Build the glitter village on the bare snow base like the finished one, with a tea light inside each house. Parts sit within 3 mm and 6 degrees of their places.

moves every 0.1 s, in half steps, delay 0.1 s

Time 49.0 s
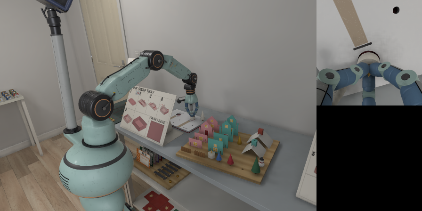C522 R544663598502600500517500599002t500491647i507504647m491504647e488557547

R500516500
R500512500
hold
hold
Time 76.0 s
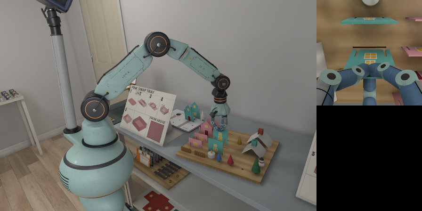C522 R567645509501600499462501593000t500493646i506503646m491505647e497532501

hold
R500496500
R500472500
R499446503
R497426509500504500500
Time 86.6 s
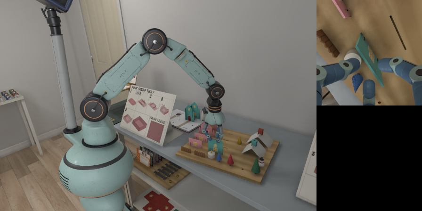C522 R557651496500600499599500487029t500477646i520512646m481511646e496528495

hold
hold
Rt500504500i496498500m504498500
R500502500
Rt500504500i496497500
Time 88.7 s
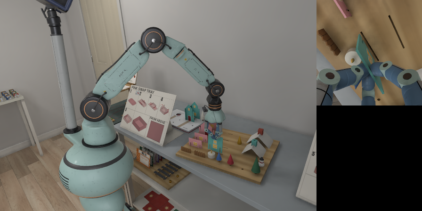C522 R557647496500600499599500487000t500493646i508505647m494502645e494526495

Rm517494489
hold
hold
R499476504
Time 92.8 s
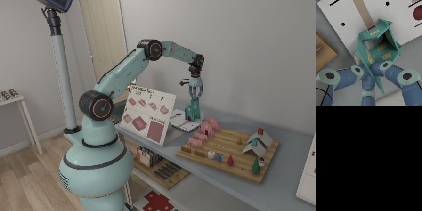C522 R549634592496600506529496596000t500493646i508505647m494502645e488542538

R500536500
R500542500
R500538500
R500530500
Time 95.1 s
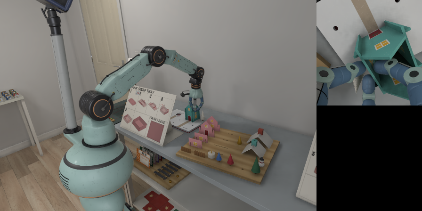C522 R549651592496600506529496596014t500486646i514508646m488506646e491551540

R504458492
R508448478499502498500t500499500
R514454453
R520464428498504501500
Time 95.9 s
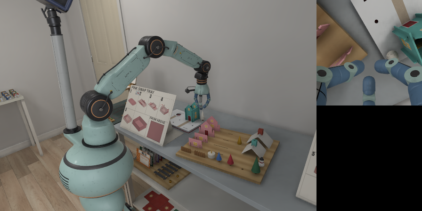C522 R556639569498600505534497594017t500484646i515508647m486508646e491538529

R511508395497506499500
R504510393497506499500
R500510392497506499500
R496510394496506499500
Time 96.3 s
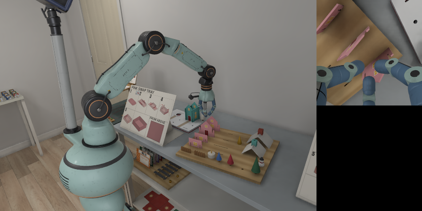C522 R558641546499600504538497593017t500484646i515508647m486508646e492531518

R492508395496506499500
R490508394497506499500
R488510394497506499500
R485512393497506499500
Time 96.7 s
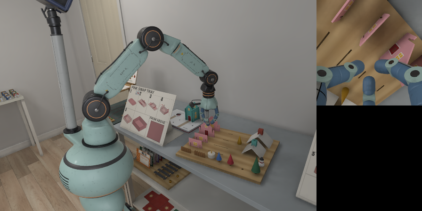C522 R556643522500600502542498591017t500484646i515508647m486508646e491526508

R486516395497506499500
R487522397496506499500
R488534403496504499500
R489544417497504499500
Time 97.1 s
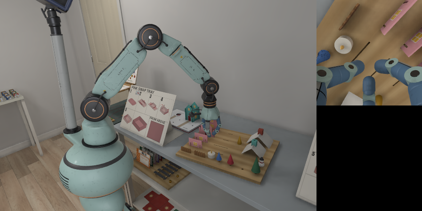C522 R553648500500600501546499589017t500484646i515508647m486508646e491524498

R492548444
R497544472498502501500
R499528490
hold
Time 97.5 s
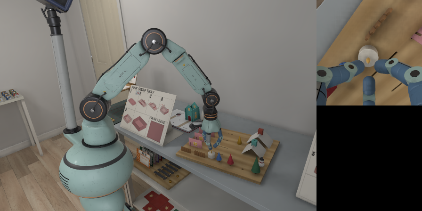C522 R551657489500600500547500588017t500484646i515508647m486508646e495527492

hold
hold
R500512500
R500526500
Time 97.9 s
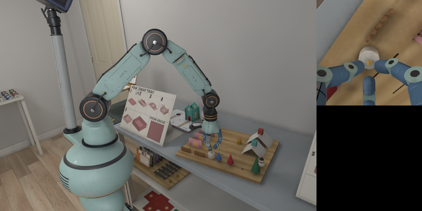C522 R551658489501600500547500588017t500484646i515508647m486508646e496528492

R500528500
R500522500
R500512500
hold
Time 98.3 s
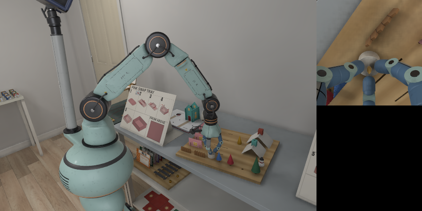C522 R551663489500600499547500588017t500484646i515508647m486508646e498531492

hold
Rt500504500i495498500m504498500
R500502500
Rt500504500i495497500m504498500
Rt500504500i495497500m504498500
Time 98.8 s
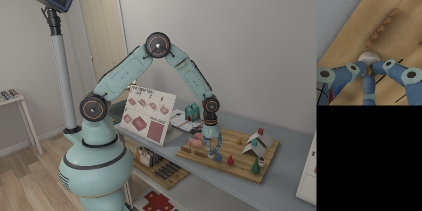C522 R551664489500600499547500588010t500487646i511507647m489506647e499532492

Rt500504500i495497500m504498500
Rt500504500i495497500m504498500
Rt500501499i497498498m503498498
Rt500504497i493496495m507496495
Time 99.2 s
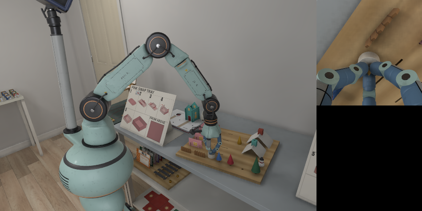C522 R551663489501600500547500588004t500490647i508505648m491505648e499532492

Rt500508495i489494492m511494493
R500498500i489494493
R500490500
R500480500
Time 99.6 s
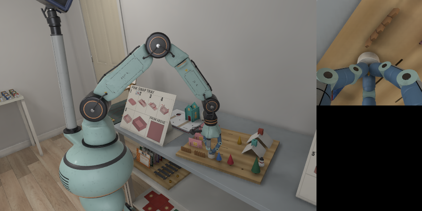C522 R551663489500600500547500588002t500490646i507504646m492504646e499532492

R500474500
R500472500
R500482500
hold
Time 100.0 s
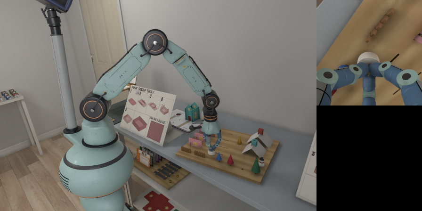C522 R551658489501600500547500588002t500490646i507504646m492504646e496528492

hold
R501472504
R501442508
R498420524
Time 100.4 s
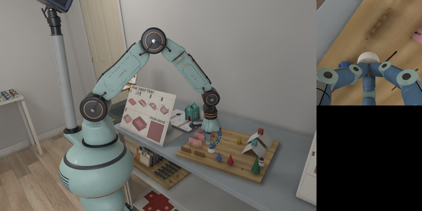C522 R551653489501600499547500588002t500490646i507504646m492504646e495527492

R499412542
R501420567
R500436589
R501458599
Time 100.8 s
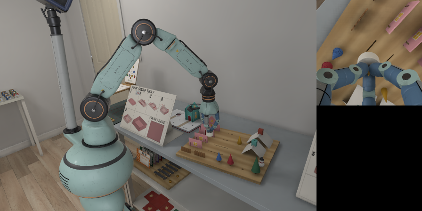C522 R551636501501600499547500588002t500490646i507504646m492504646e486518496

R502472607
R501486609
R499494610501502502500i491493494
R497496611
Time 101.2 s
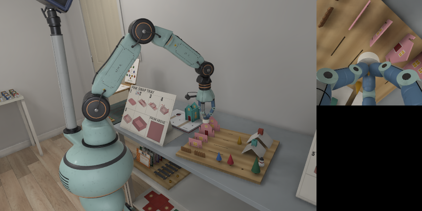C522 R551631524500600499548501588002t500490646i507504646m492504646e483518505

R494496609
R489496611
R486496610
R482496609
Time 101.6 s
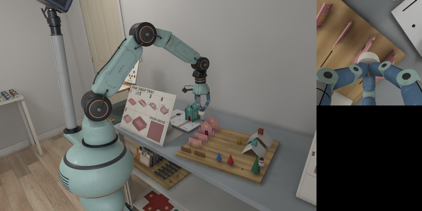C522 R550630548500600499548501588002t500490646i507504646m492504646e483522516

R479494608
R476496605
R472496604
R467496604501502502500
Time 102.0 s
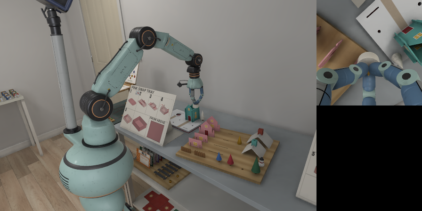C522 R545629571500600499548501588002t500490646i507504646m492504646e482526527

R463494605
R458496603t500508496i490494494m509494494
R454498602
R453504598
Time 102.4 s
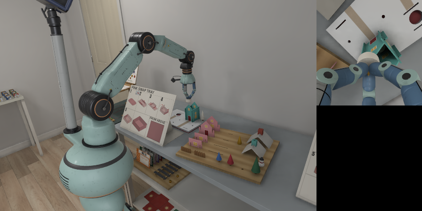C522 R537628594499600499549502587002t500490646i507504646m492504646e479533538

R454516596
R457536591
R460556583
R469578565
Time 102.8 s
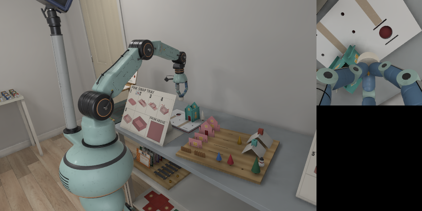C522 R527633614499600499549502587002t500490646i507504646m492504646e476543549

R478594547502502499500
R488598527
R494594513
R499574503
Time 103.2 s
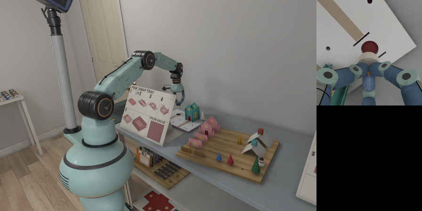C522 R523653623499600499550502587002t500490646i507504646m492504646e476558558

R500548500
R500524500
hold
hold
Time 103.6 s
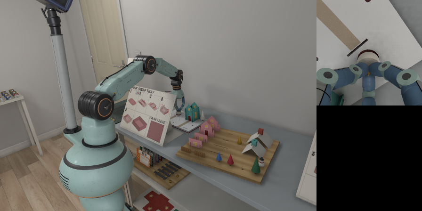C522 R523662624499600499550501587002t500490646i507504646m492504646e477564560

R502500499
hold
hold
R499502498
R497504499502500499500
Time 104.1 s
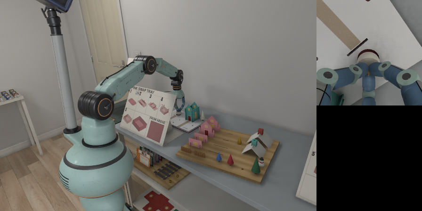C522 R523662624500600499550501587002t500490646i507504646m492504646e477565560

R499506498
R500508500
R500514500
R498518501
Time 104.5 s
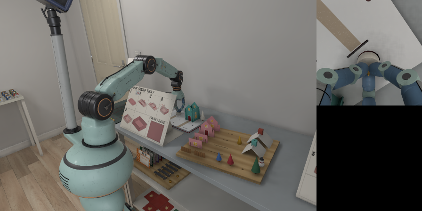C522 R523664623500600500550500587002t500490646i507504646m492504646e477564559

R500512500
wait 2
R500500500
Rt500506497i493495496m507495496
R500502500t500502499i498498499m502498499
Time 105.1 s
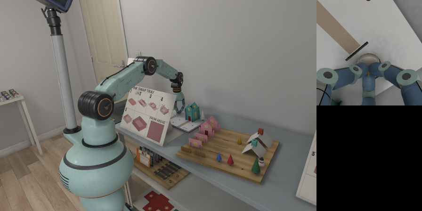C522 R523666623500600500550500587002t500490646i507504646m492504646e478566560

Rt500499500i501501500m499501500
R500502500t500497500i503502500m497502500
Rt500495500i504502500m496503500
Rt500482500i517510500m485509500
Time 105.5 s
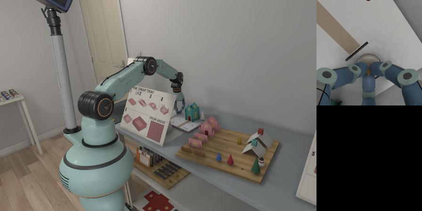C522 R523666623500600500550500587005t500488646i509505647m491505646e478566560

R500500500t500485500i519511499
R500488500t500490500i518511499
R500472500t500498500i506504500
R500452500i499500501m499501500
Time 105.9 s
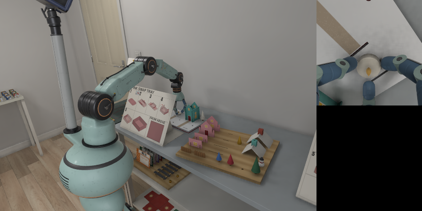C522 R523666623500600500550500587039t500472646i526515646m477513646e478565560

R500438500i496498501
R500420500501498502500
R503408497
R509416484500494500500
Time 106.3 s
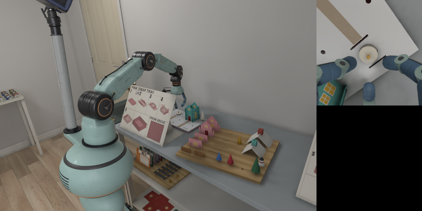C522 R523652623499600501549500587040t500472646i525514647m476514646e476557558

R519440468500488500500
R533464449500482500500
R545482432500474500500
R552494421500470500500
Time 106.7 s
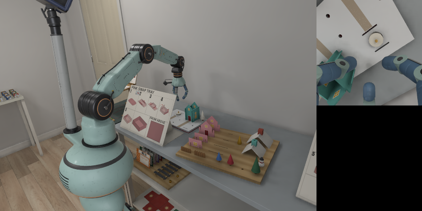C522 R527638617500600501542499591040t500472646i524514647m476514646e477547552

R556498414499468498500
R556498414497466499500
R559498411497466499500
R557498413500468500500
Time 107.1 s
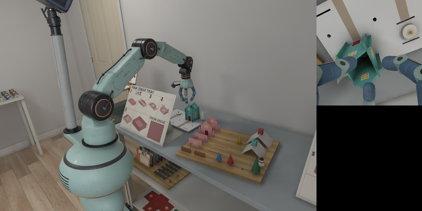C522 R539637598500600501519499598039t500472646i524514647m476514646e482541543

R557500411500466500500
R557498411499466498500
R557498411499466498500
R555498412497466499500
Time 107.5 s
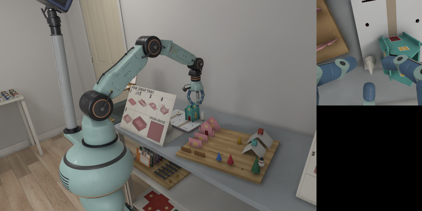C522 R551637579500600501494499600039t500472646i524514647m476514646e487537533

R556500414497466499500
R552506421499470498500
R544516435499476498500
R526526458497484499500
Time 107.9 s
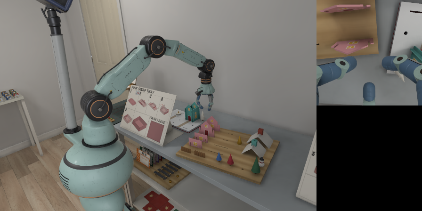C522 R563637561501600500470500595039t500472646i524514647m476514646e493537525

R514532478498490501500
R504522494
hold
R500500500
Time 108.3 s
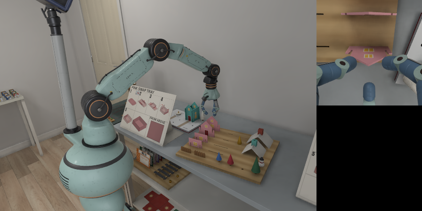C522 R567643555500600500461501592039t500472646i524514647m476514646e496541523

hold
R500504500t500504500i496497500m504498500
R500520500
R499536498501502497500t500504500i496497500m504498500
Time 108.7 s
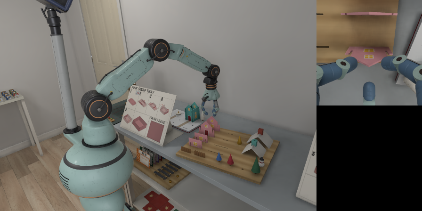C522 R567644555501600500462501592035t500474646i522513647m478513646e496541523

R499540498t500504500i495498500m504498500
R500532500t500504500i495498500m504498500
R500518500t500504500i495498500m504498500
Rt500504500i495497500m504498500
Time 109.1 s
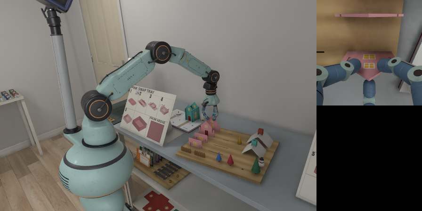C522 R567651554502600500462501593024t500479646i517510647m482510646e498544523

Rt500504500i496497500m504498500
Rt500504500i495497500m504498500
Rt500504500i495497500m504497500
Rt500504500i495497500m504497500
